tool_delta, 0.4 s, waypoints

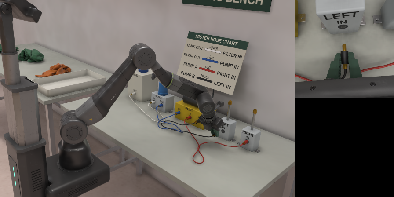R 369 720 1383, 36 87 34, 68 0 -74, 14. Base. Camera 774, 1 36 93, 100 -3 0

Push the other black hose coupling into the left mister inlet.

R520501514501501498486 B500500500
